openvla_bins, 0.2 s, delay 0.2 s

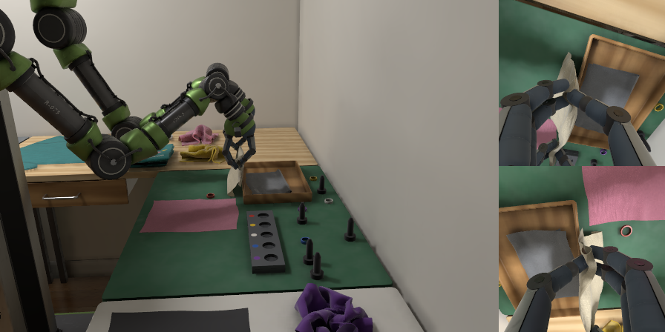R -25 -9 1261, 2 95 32, -100 3 -3, 0, tips 0 2 142, 12 15 145, -12 13 146. L -25 -72 1394, 2 95 33, 98 -9 20, 0, tips 0 -10 139, 12 -24 145, -12 -22 145. Base. Camera 509, -2 -94 -33

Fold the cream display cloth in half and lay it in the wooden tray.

136 132 130 128 128 128 0 128 128 128 128 128 128 128 128 128 136 132 130 128 128 128 0 128 128 128 128 128 128 128 128 128 128 128 128
